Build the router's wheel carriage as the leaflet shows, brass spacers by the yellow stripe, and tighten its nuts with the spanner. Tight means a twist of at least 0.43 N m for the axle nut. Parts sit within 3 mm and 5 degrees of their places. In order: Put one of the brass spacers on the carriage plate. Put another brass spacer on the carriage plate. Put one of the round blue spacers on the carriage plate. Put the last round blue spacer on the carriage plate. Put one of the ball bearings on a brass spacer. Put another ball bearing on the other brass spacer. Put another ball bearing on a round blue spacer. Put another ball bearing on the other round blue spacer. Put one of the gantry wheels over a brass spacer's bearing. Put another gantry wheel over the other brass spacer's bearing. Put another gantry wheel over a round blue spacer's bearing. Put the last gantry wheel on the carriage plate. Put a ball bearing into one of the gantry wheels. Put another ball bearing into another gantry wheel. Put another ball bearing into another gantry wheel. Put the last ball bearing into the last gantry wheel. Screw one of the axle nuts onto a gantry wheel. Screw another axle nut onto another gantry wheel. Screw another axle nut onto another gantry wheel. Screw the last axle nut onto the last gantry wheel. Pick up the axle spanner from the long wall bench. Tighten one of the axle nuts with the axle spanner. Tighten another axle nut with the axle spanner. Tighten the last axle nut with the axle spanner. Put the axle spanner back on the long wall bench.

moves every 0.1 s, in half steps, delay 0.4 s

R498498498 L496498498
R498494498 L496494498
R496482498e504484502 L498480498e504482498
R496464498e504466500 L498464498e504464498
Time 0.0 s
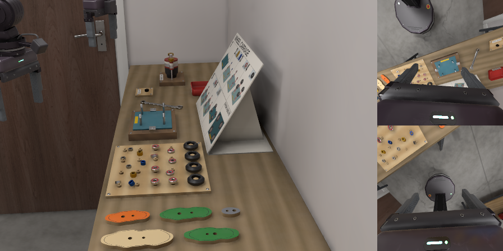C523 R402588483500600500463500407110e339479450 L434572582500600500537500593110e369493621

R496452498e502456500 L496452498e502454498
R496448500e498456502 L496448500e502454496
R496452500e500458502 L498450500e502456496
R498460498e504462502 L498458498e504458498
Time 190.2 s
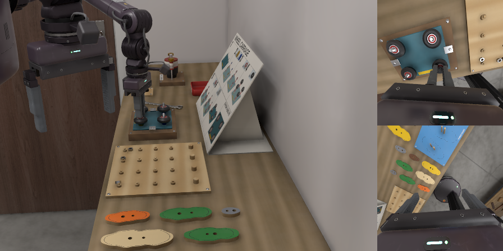C523 R452567416500600500423500436110e395486368 L459629573500600500462500407012e405528612

L498498500500600500506
L498498500500562500500
L498498500500522500500
hold
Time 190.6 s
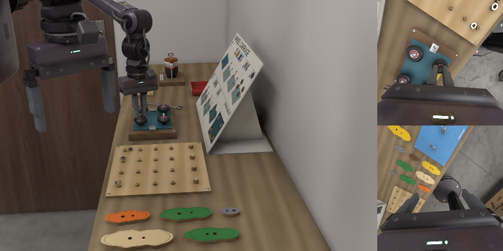C523 R452567416500600500423500436110e395486368 L459629573500600500407500463012e406527612

hold
hold
hold
hold
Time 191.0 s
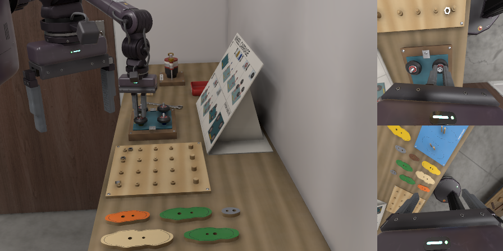C523 R452567416500600500423500436110e395486368 L459629573500600500401500510012e406527612

L498498498500454498500
L498498498500410498500
Re502498502 L498498498500396500500e506498498
L496500498500394500500
L498498500500394500500
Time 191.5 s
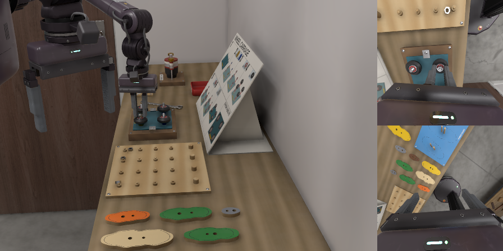C523 R452567416500600500423500436110e395486368 L459629573500600500400500506018e406527612

L498498500500394500500
L498498498500394500500
L498500498500394500500
L498500500500394500500e508498499
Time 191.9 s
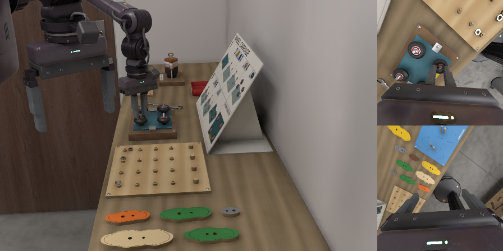C523 R452567416500600500423500436110e395486369 L459629573500600500426500433018e405527612

L498498500500394500500
L498498498500394500500
L496498498500394500500
L500498500500394500500
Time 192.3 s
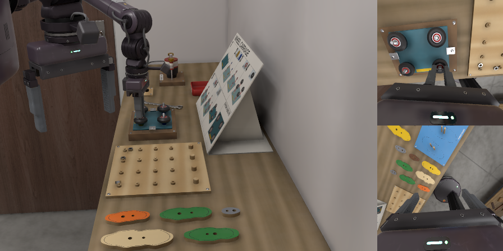C523 R452567416500600500423500436110e395486369 L459629573500600500497500400018e405528613

L498498500500394500500
L498498498500394500500e508498499
L498498498500394500500
L500498498500394500500
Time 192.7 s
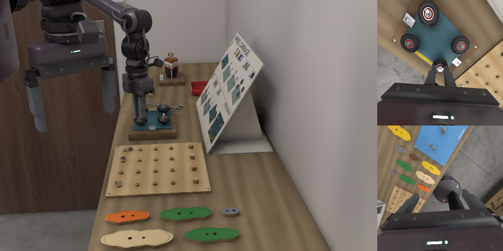C523 R452567416500600500423500436110e395486369 L459629573500600500570500428018e405529613

L498500500500394500500
L498500500500394500500
L498498500500394500500
L496498498500394500500
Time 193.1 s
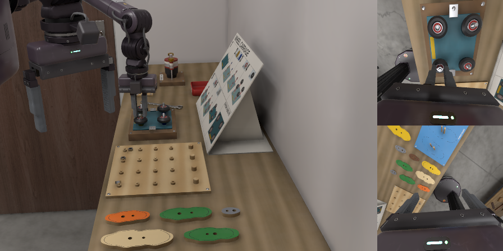C523 R452567416500600500423500436110e395486369 L459629573500600500600500501018e405529613

L498498498500394500500e510496499
L498498498500394500500
L500498498500394500500
L496500500500394502500
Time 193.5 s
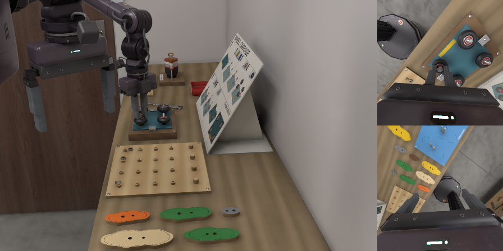C523 R452567416500600500423500436110e395486369 L459629573500600500569500573018e404530613

L498498500500402500500
L498498500500438500500
L498498498500478500500
L498498498
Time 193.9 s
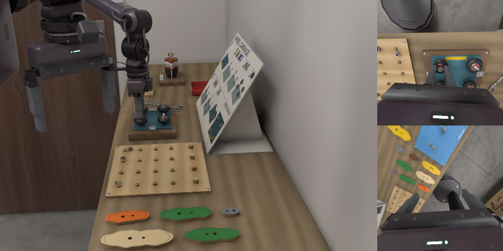C523 R452567416500600500423500436110e395486369 L459629573500600500495500600018e405529613

L498498498500500498491
hold
hold
hold
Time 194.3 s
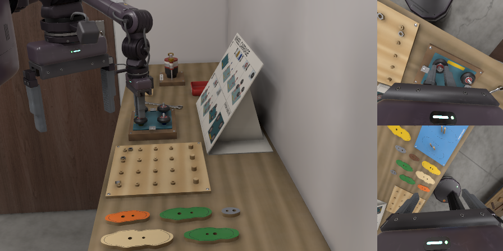C523 R452567416500600500423500436110e395486369 L459629573500600500459500591018e405530613

hold
hold
L498500500500546500500
L498500500500590500500
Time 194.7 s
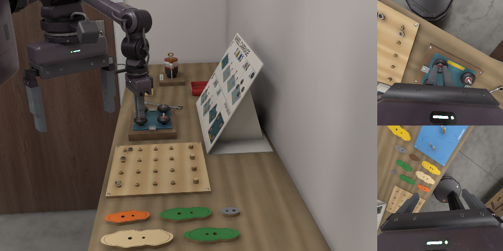C523 R452567416500600500423500436110e395486369 L459629573500600500458500591012e404530613

L498500500500604500500e508494499
L498500500500606500500
L498500500500606500500
L498500500500606500500
L498500500502606500500
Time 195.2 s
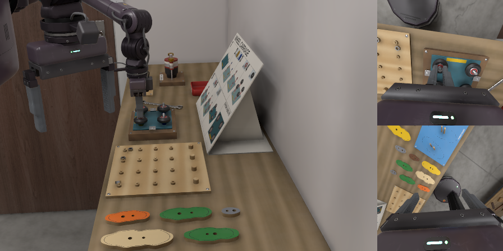C523 R452567416500600500423500436110e395486369 L459629573500600500500500600012e404530613

L498500500502606500500
L498500498500606500500
L498500498500606500500e506496500
L498500498500608500500
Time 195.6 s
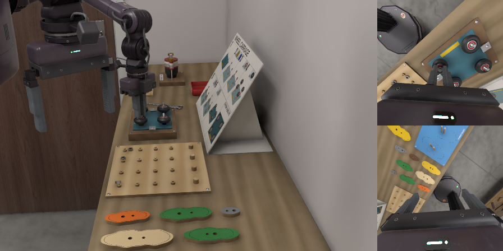C523 R452567416500600500423500436110e395486369 L459629573500600500572500569012e404529613

L498500500500608500500
L498500500500606500500
L498500500500606500500e508494499
L498500500500606500500
